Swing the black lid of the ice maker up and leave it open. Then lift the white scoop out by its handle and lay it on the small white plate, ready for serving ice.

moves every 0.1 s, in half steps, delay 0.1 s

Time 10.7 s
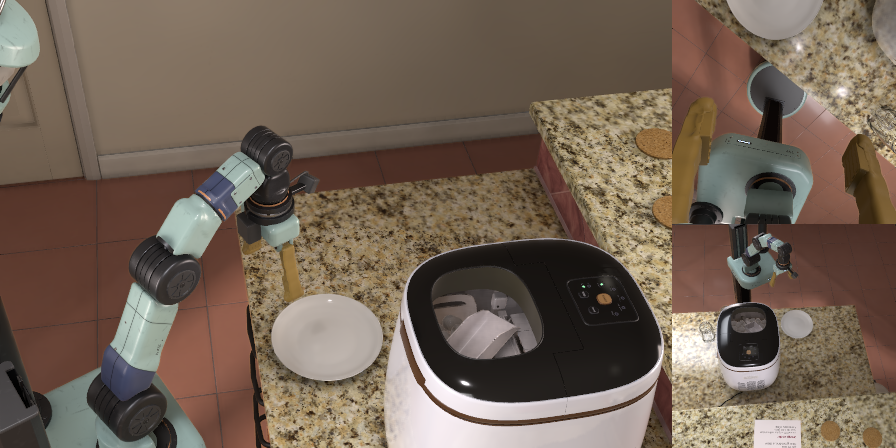C543 R482762500500600500557500418100e449728470

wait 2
R500502500e494488496
Re490476491
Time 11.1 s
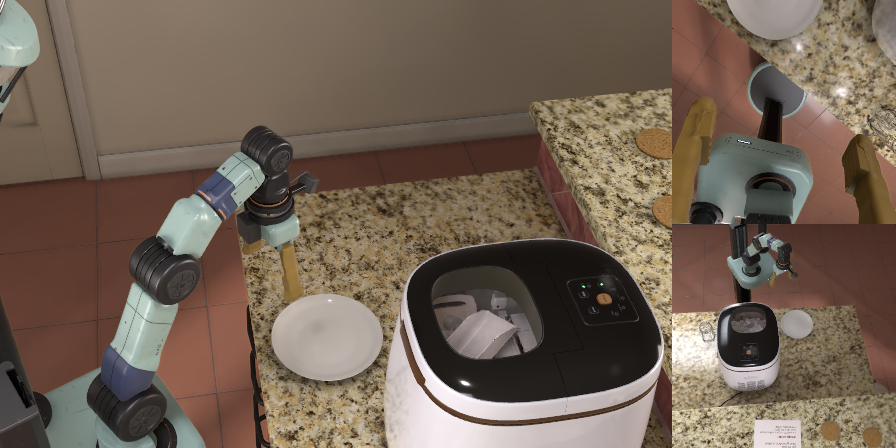C543 R482763500500600500557500418100e449728470

Re488468489
Re488464489
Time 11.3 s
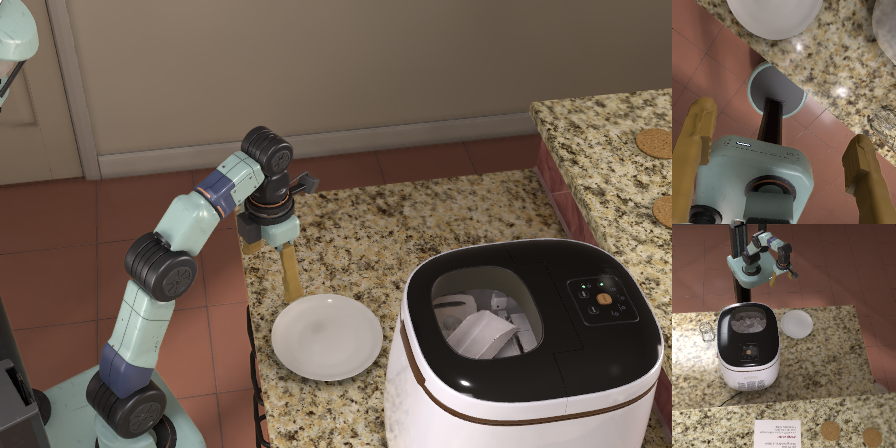C543 R482763500500600500557500418100e448726469

Re488458489
Re490456489
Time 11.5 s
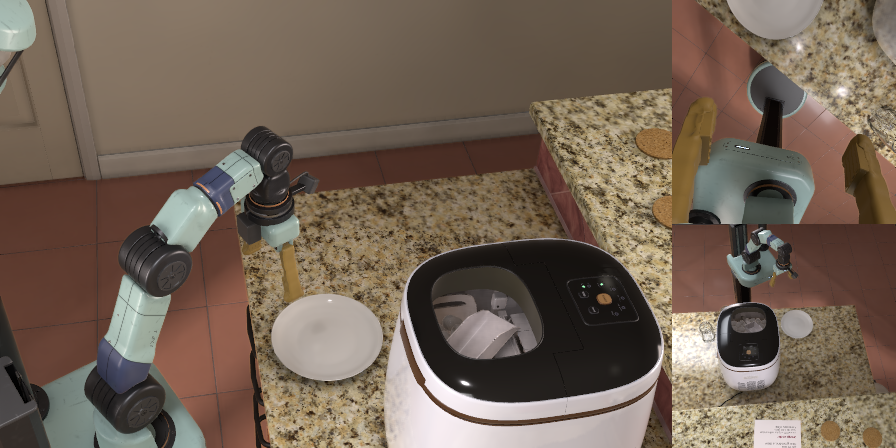C543 R482763500500600500557500418100e447722468

Re490454491
Re493456492
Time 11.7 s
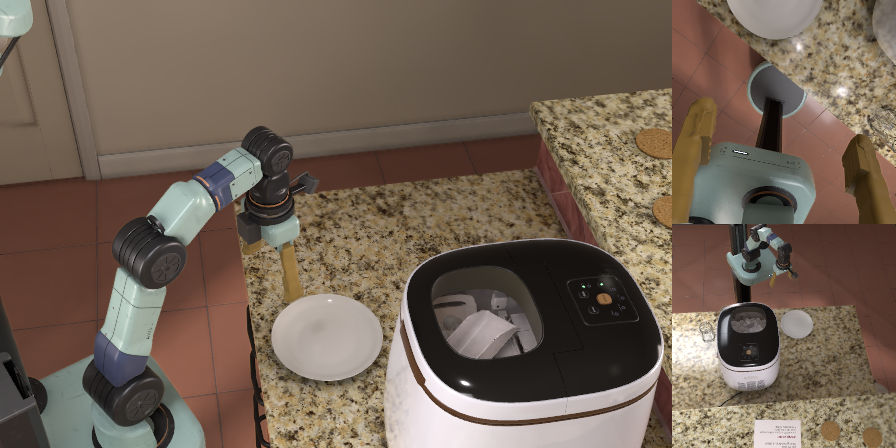C543 R482763500500600500557500418100e446718467

Re494460494
Re496466495
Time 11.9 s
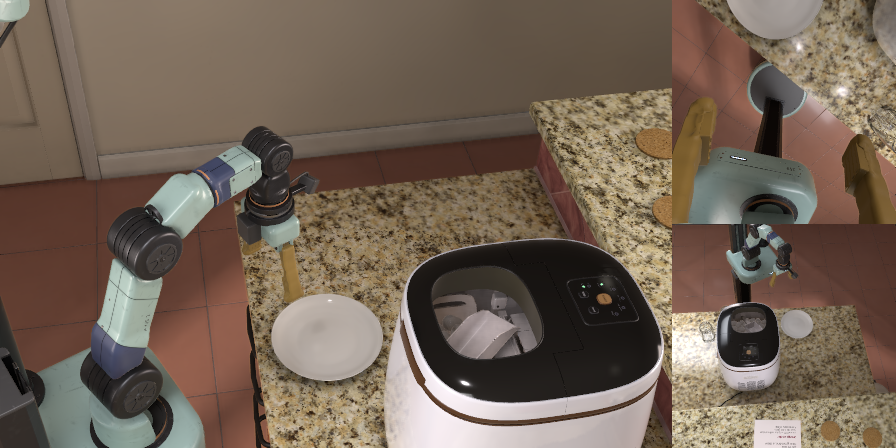C543 R482763500500600500557500418100e445713466

R500498500e497472497
Re497480499
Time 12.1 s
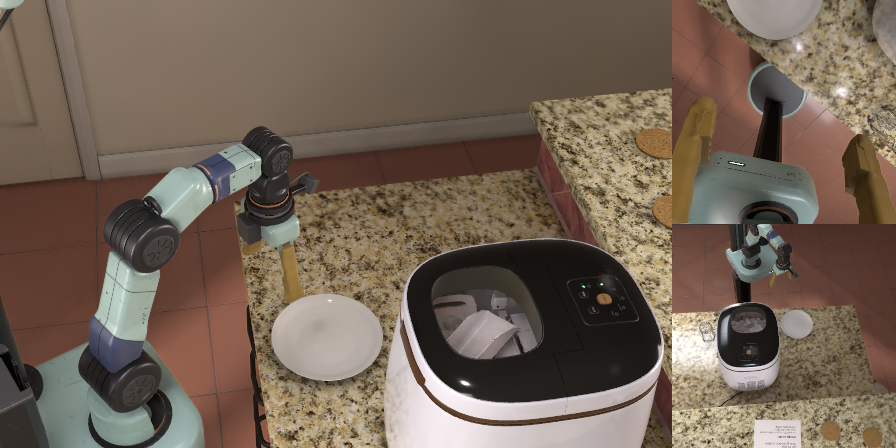C543 R482763500500600500557500418100e445709466

hold
hold
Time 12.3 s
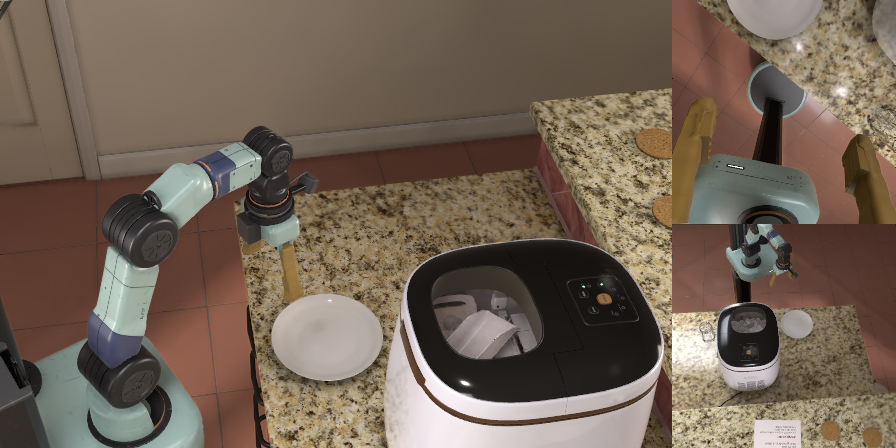C543 R482763500500600500557500418100e445707466

hold
hold
R509498490503504497460
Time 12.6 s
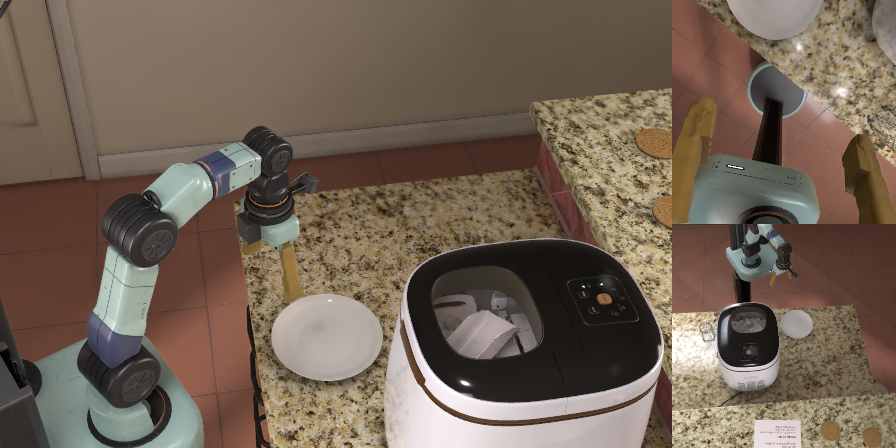C543 R482763500500600500557500418100e445707466

R520500478507510491460
R531500466512516485460
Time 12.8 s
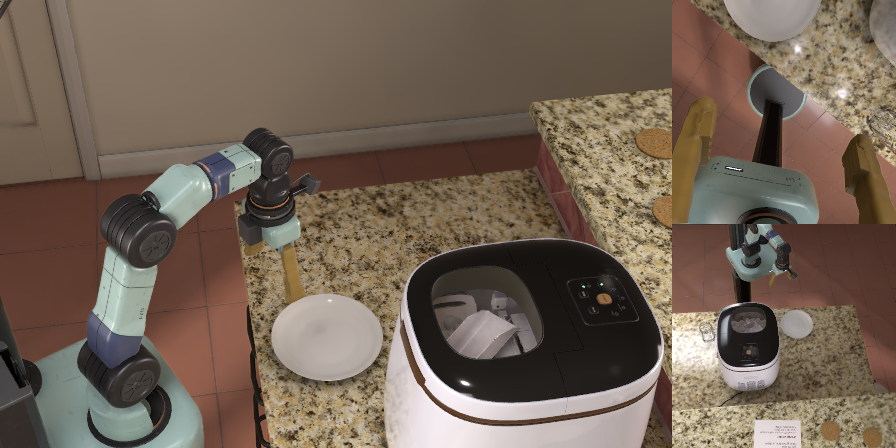C543 R483763499502600502555500416100e444706465

R538500457514520480500
R545500453515522476500
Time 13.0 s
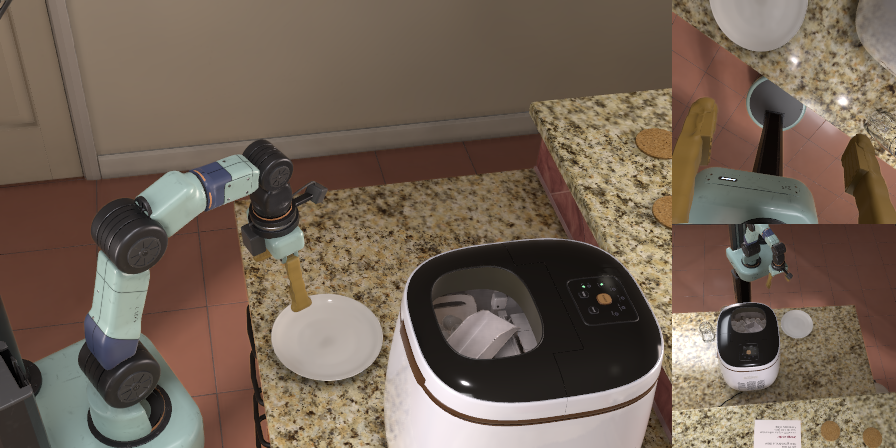C543 R486763497506600505551501414099e442705462

R547502452512522475460
R546500450512522475460
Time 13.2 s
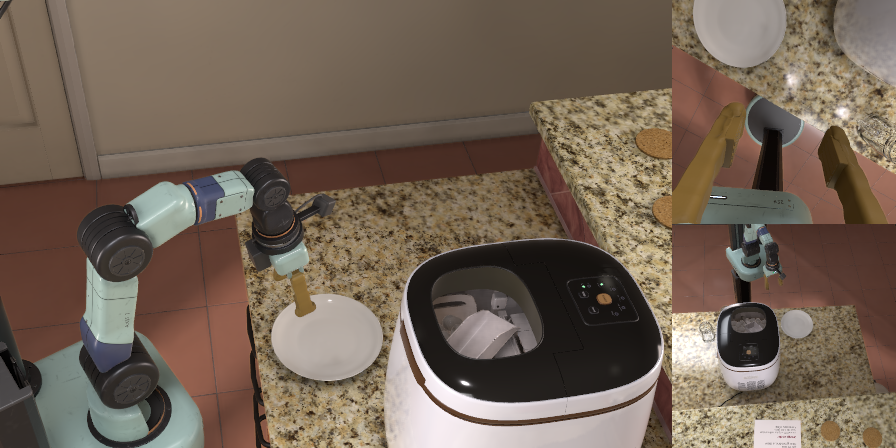C543 R492763490517598511542503409055e438704458

R548500449510522473460
R550500449509522471479
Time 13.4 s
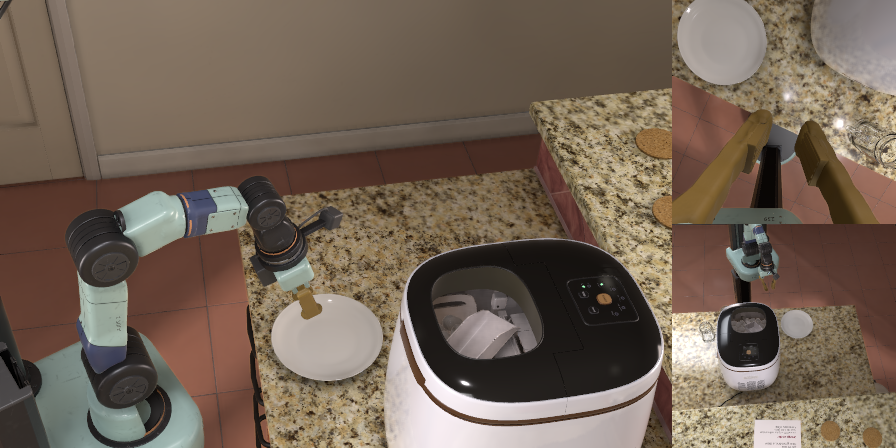C543 R496763485527595514535504406014e435704456

R549500447507522470500
R549500445507522470500
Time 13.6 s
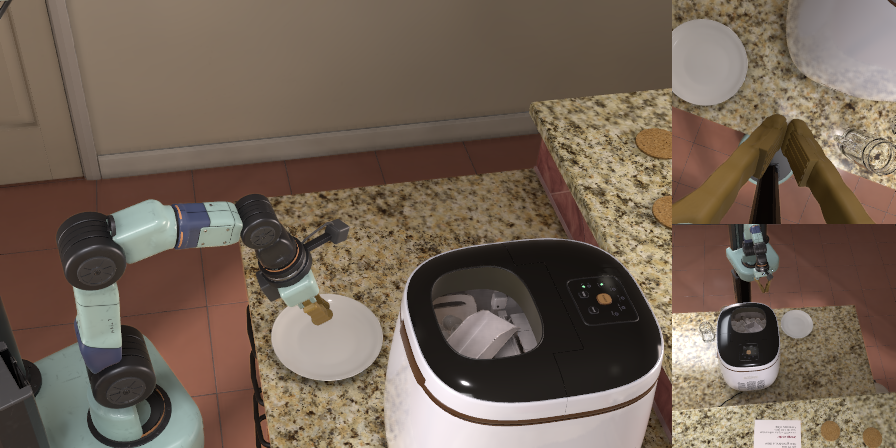C543 R502763479538591515528504404000e432704454

R549500447504522469500
R551498444502520468500
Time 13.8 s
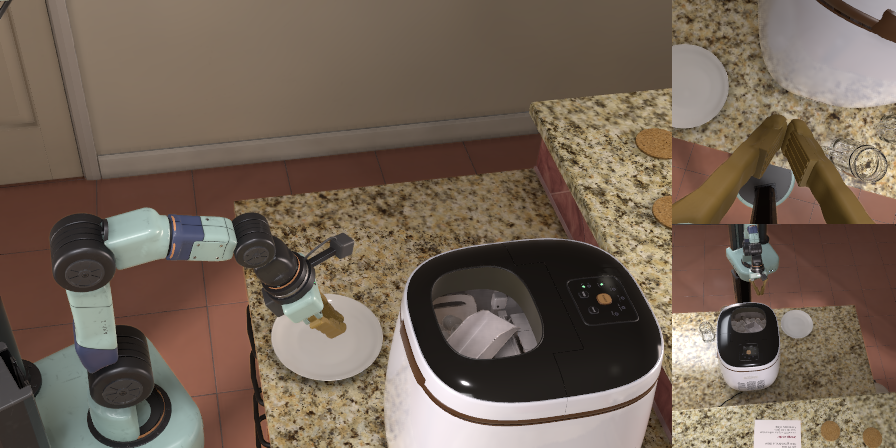C543 R507763474549586514521504402000e430704454

R551498444502518468500
R552500442500518468500
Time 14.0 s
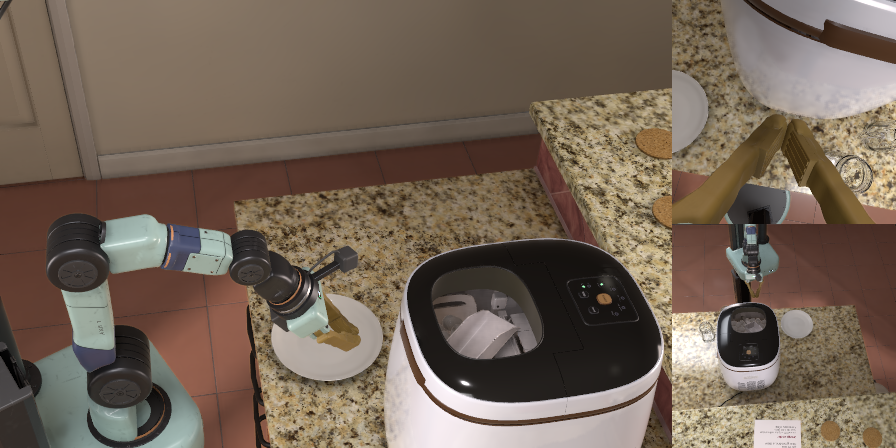C543 R512763468559580511514503401000e428704454

R551500444498518469500
R539498455498514475500
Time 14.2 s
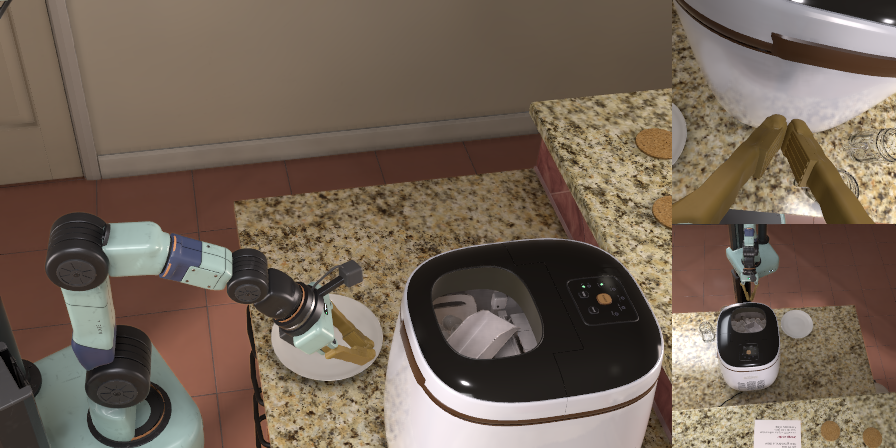C543 R516763463566574508509502400000e429704454

R527498467498510482500
R514498480498506488500
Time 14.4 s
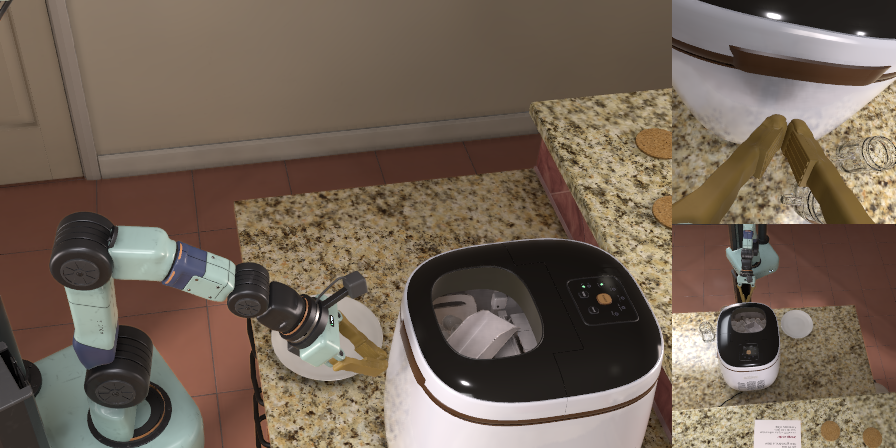C543 R521763458574567503503501400000e430704454

R506500492
hold
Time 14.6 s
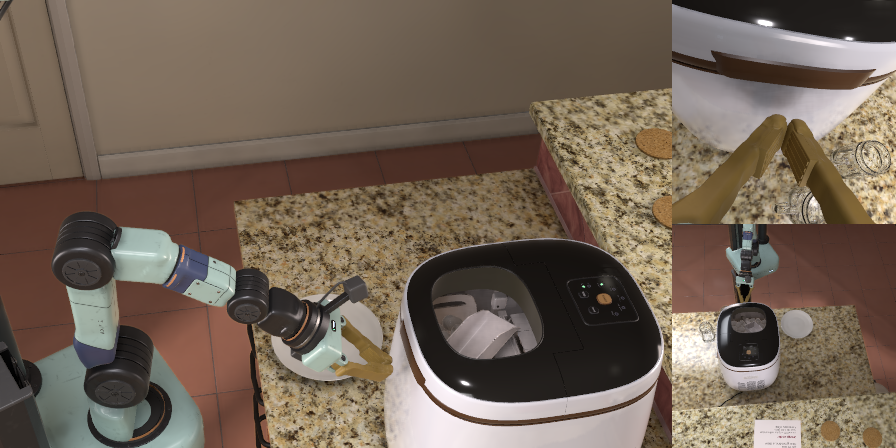C543 R522763456577564501502500400000e431704454

hold
R511498501
R520498504501498502500
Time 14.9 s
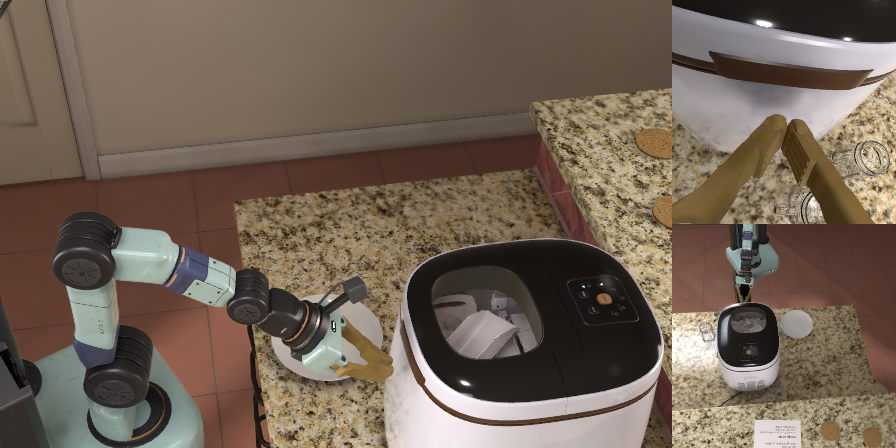C543 R522763456577564501502500400000e431704454

R525498506
R525494504
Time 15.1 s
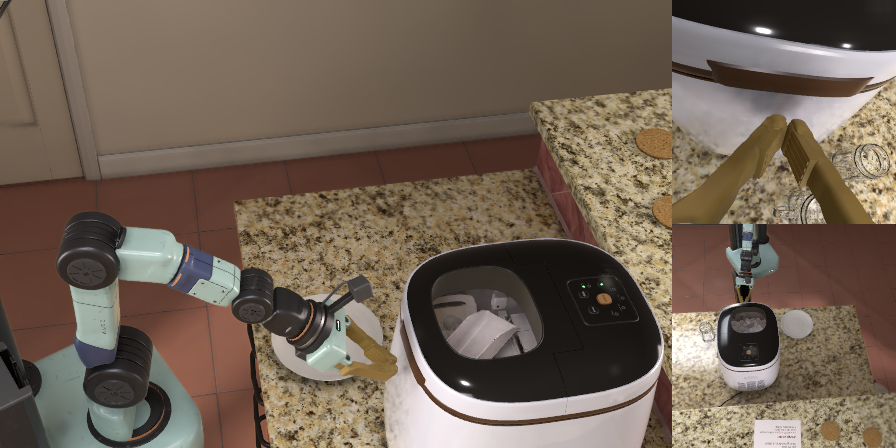C543 R524763456576565502502500400000e433704455

R516482503
R505468502
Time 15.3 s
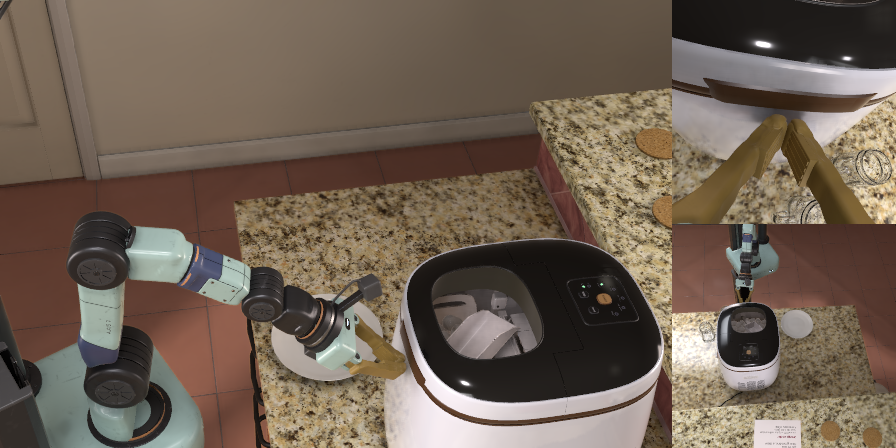C543 R527762457576565502502500400000e435704455

R504456501
R510450503501500496500
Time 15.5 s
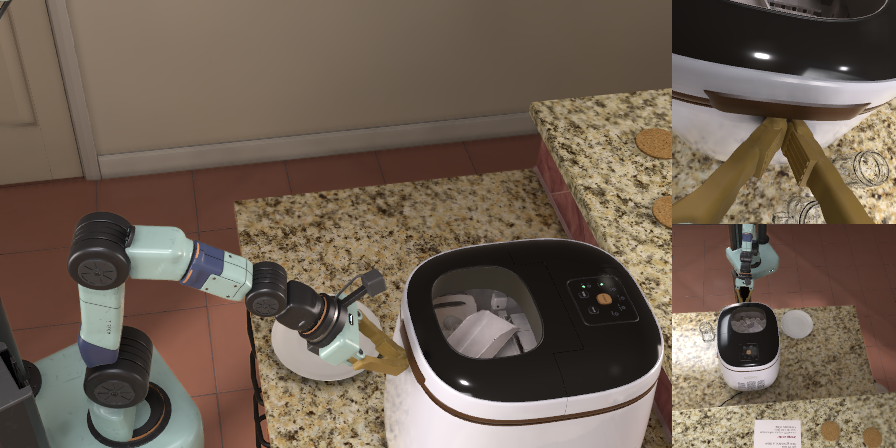C543 R527759457576565502503500400000e435704455

R523442505501500489500
R532434506500498487500
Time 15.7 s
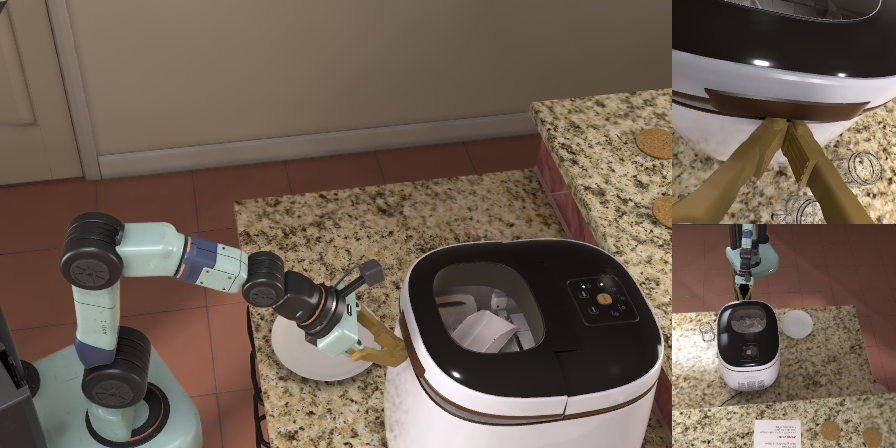C543 R527754457576565502503500400000e434704455

R535424509501498485500
R539418514500496483500
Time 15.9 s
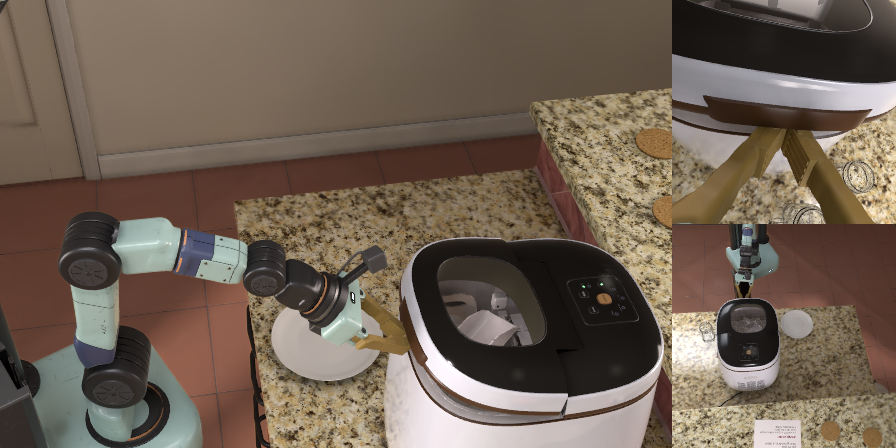C543 R529747457579561503503500400000e433704454

R540418531500492483500
R542422547501490485500
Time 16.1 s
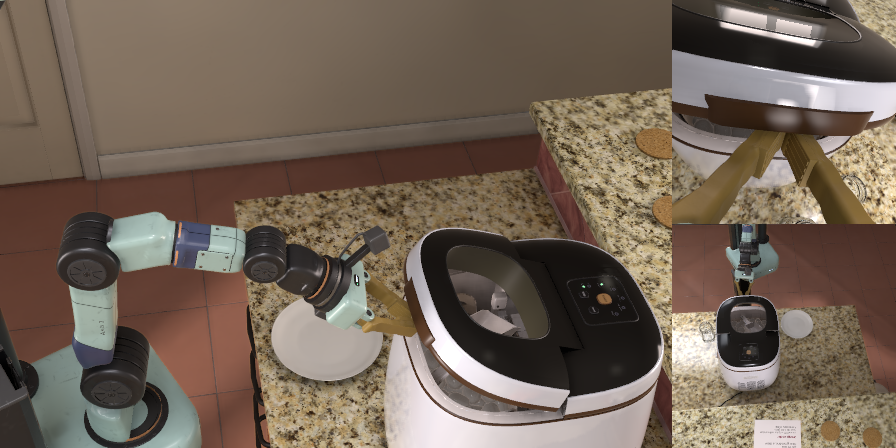C543 R532739458582557504504500400000e434704455

R540428560501486485500
R539432569503484484500
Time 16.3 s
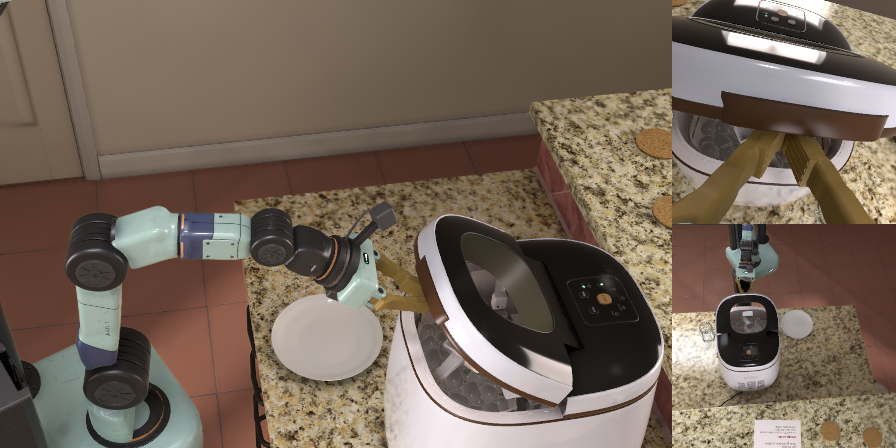C543 R535732461584553506507500400000e436704455

R543438576502484482500
R550446576502484482500
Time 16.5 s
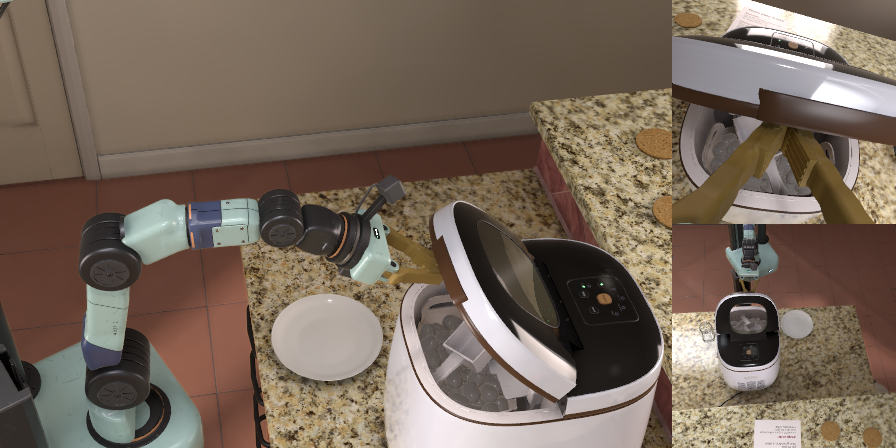C543 R540723468587548512513500401000e439704455

R559454573503484484500
R567464570505486483500
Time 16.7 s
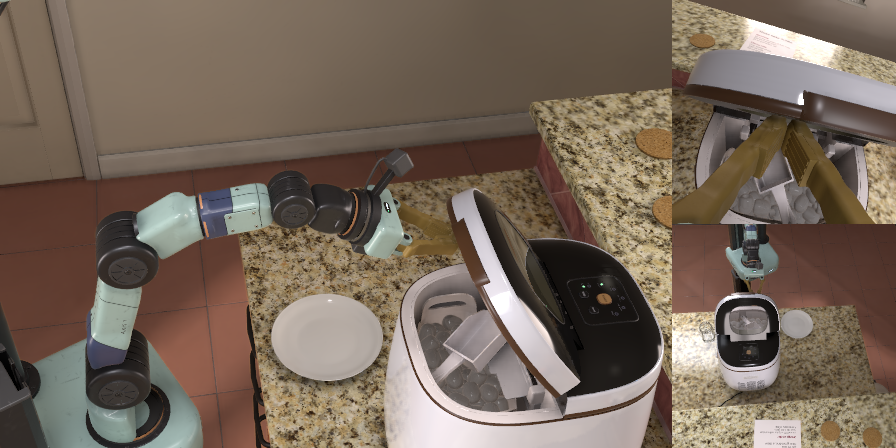C543 R544717475589542516518500402000e444705457

R574480567504490482500
R579492564506492481500
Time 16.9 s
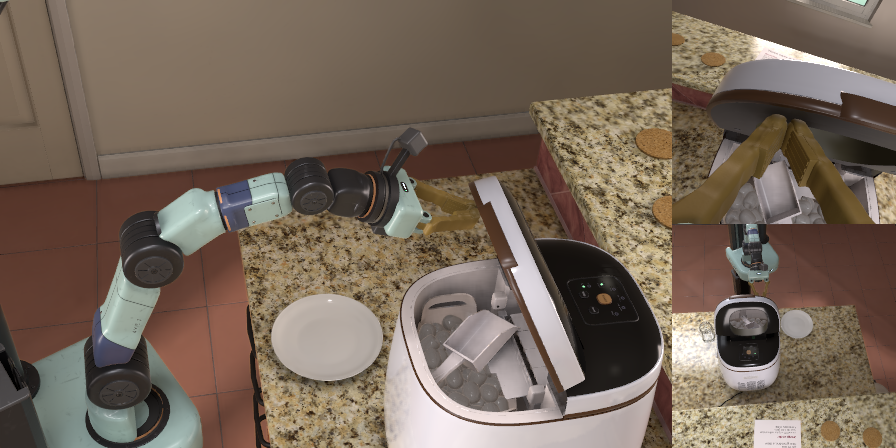C543 R551713482590537522523500403000e452708459

R580504555506494481500
R577512545504496482500
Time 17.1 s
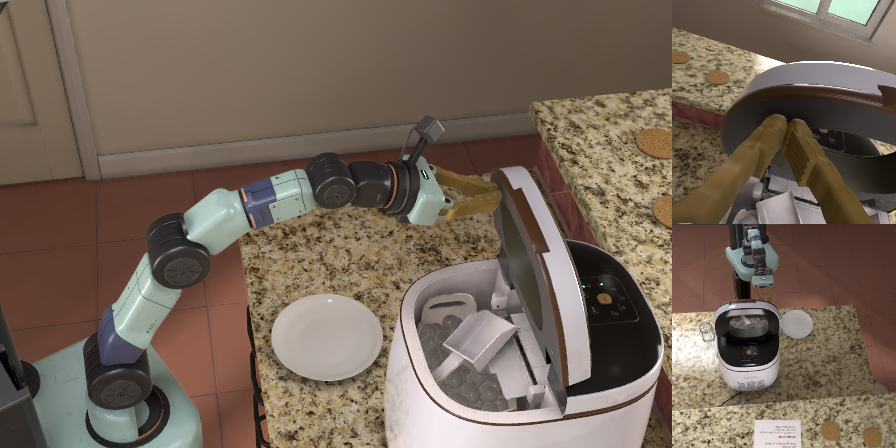C543 R559711488592531525526500403000e459711462

R564516533505496483500
R550516523504498486500
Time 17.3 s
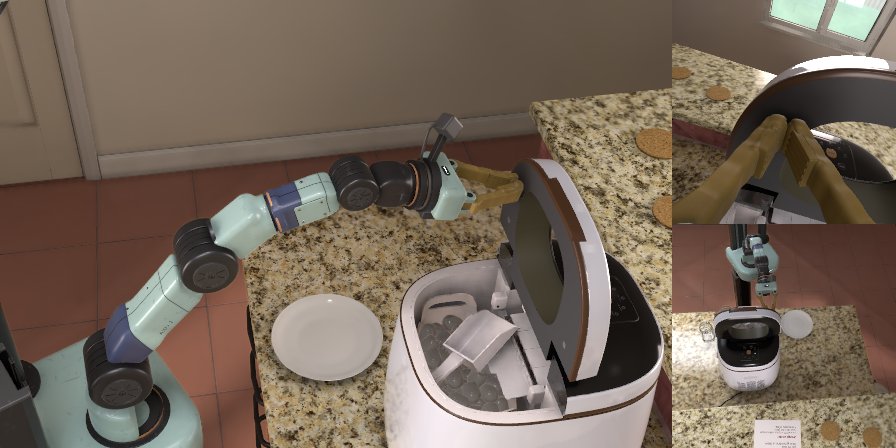C543 R566712493593524527527500404000e466717464

R529510511
hold
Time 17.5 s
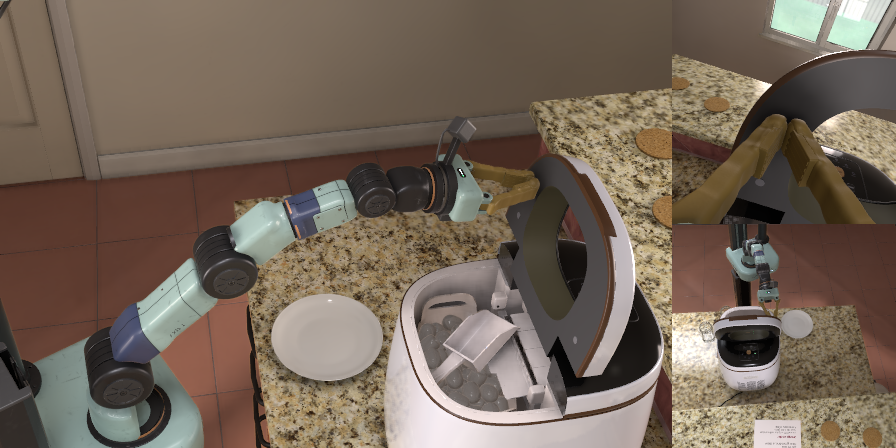C543 R572713495594519528528500404000e471721466

hold
hold
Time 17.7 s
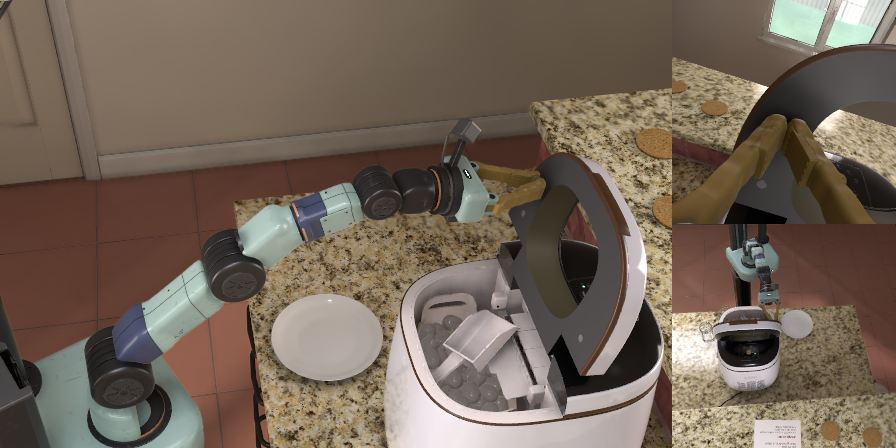C543 R573714496594518528528500404000e472722466

R494506494495500504500
R487512486488500508537
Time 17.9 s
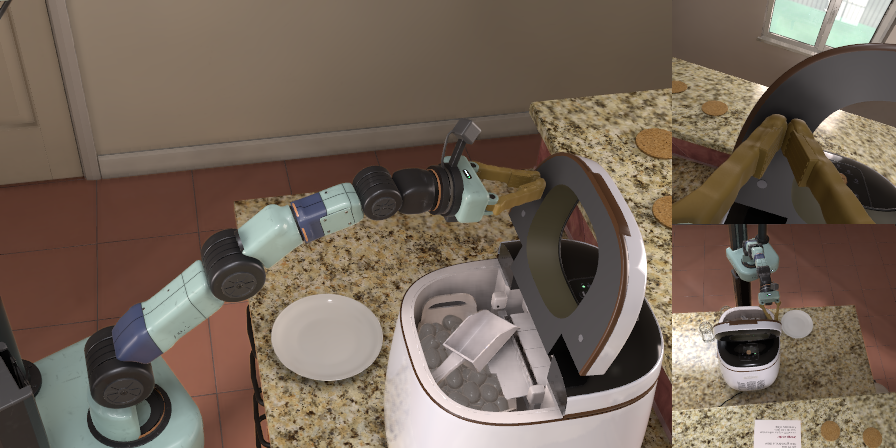C543 R573714496594518528528500404000e472722466

R476518474480500515500
R467526465476500521500
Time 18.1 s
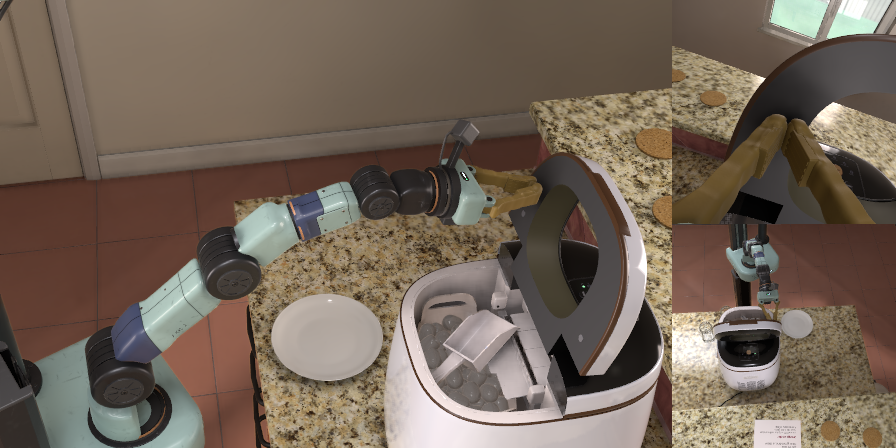C543 R572715495594522527528497404000e471721465

R463530462472500524500
R463530462472500524500
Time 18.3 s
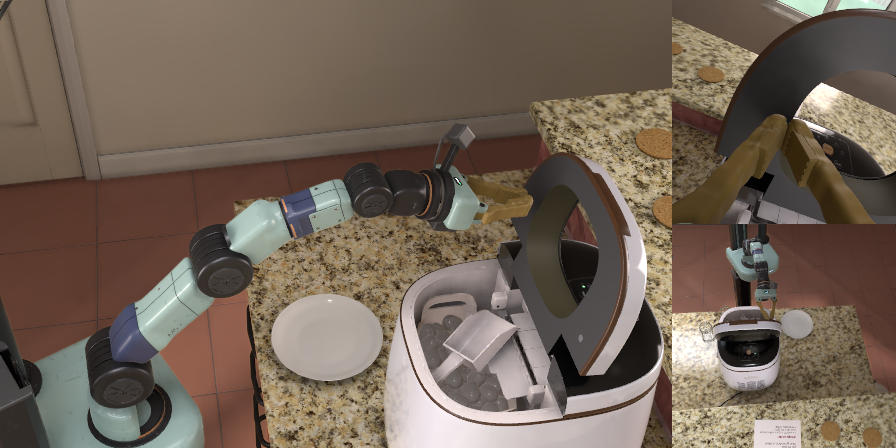C543 R567719490591534524529489405000e468718464

R463532462472498524500
R463534462471498527500
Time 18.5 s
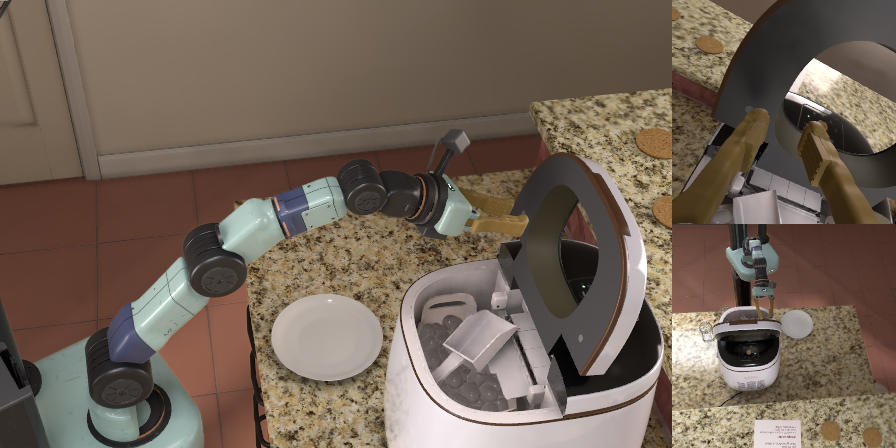C543 R563722486588544520531482407036e467717463

R463536460472498529500
R463536460474498528500e501496496
